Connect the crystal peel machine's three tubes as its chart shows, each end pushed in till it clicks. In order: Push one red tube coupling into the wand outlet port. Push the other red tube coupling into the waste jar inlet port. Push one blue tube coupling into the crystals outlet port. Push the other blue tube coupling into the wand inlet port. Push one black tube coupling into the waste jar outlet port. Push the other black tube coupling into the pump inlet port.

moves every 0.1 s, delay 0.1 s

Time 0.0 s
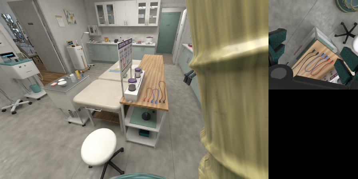C536 R597576371500600500402500481112e520469293

hold
Re506496496
Re516491490
Re523488487
Re519490489
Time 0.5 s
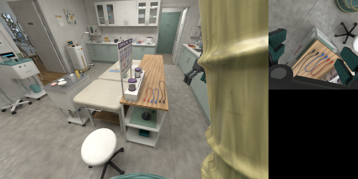C536 R597576371500600500402500481112e526466289

hold
hold
hold
B500500495
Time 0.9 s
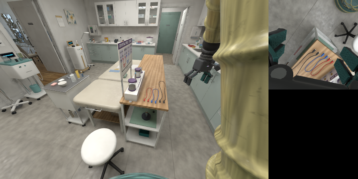C536 R597576371500600500402500481112e528465288

B500500486
B500500476
R501500499 B500500465
B500500455
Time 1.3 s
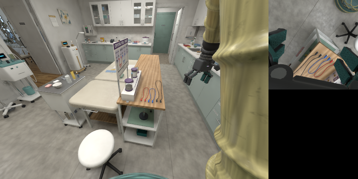C536 R597576371500600500402500481112e528465288

R501499498 B500500446
R501499499 B500500438
B500500432
R501500499 B500500427
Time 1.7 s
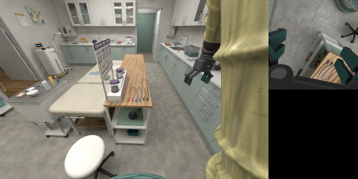C536 R598576371500600500402500481112e529465288

R500500499 B500500422
B500500419
B500500420
B500500420
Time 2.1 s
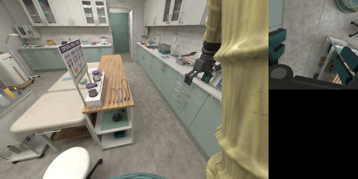C536 R598576371500600500402500481112e529465288

B500500422
B500500425
B500500429
B500500436
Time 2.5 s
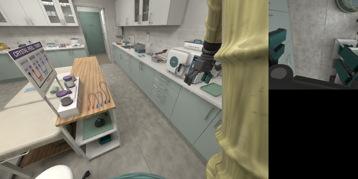C536 R598576371500600500402500481112e529465288

B500500444
B500500451
B500500460
R498500501 B500500470
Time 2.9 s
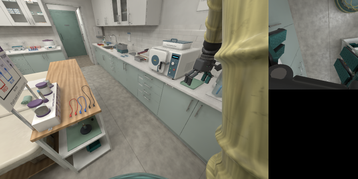C536 R598576371500600500402500481112e529465288

B500500481
hold
R498499501 B505500498
B516500500
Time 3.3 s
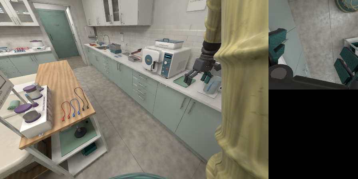C535 R597576371500600500402500481112e528465289

B528500500
B538500501
B548500501
B556500500
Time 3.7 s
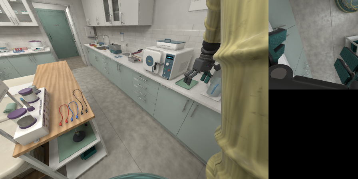C535 R597576371500600500402500481112e528465288

B562500499
R499501501 B566500499
B566500500
B565500500
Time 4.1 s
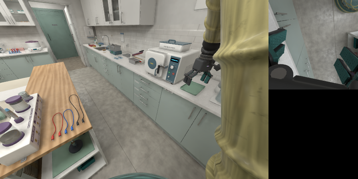C536 R597576371500600500402500481112e528465288

B561500500
B553500500
B545500500
B534500500
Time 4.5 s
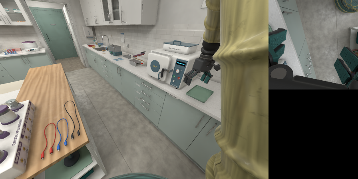C536 R597576371500600500402500481112e528465287

B522500500
B511500500
B503500504
B501500513
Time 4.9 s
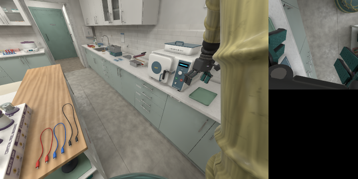C536 R597576371500600500402500481112e528465288

B501500524
B502500534
R498500502 B503500544
B504500552
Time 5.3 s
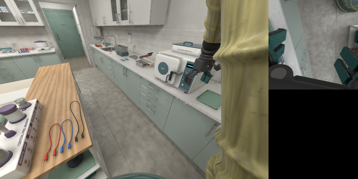C536 R597576371500600500402500481112e528465288

R498500500 B505500559
R498500500 B506500567
B506501572
B506501576
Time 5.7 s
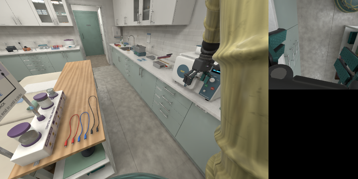C536 R596576371500600500402500481112e528465288

B507501579
B507501581
R499500501 B507501582
B507501580
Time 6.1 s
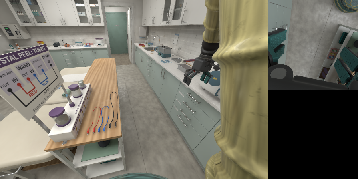C536 R596576372500600500402500481112e528465288

B507501578
B507501575
B506501568
B505501563
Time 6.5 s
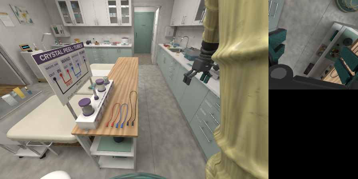C536 R596576372500600500402500481112e528465288

B505500554
R501499498 B504500547
B503500538
B503500529
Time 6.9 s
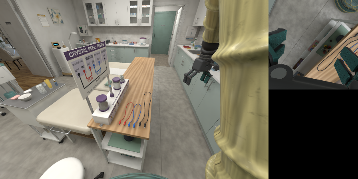C536 R597576371500600500402500481112e528465288

B502500518
R502500499
hold
hold
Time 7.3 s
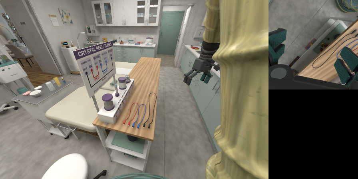C536 R597576371500600500402500481112e528465288

hold
hold
hold
hold
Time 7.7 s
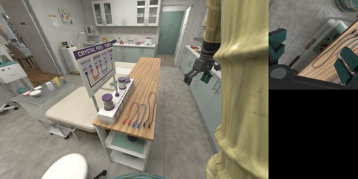C536 R597576371500600500402500481112e529465288

R491504499500497500460
R481509498500493500460
R470513497500487500460
R462517496500481500460e492498488
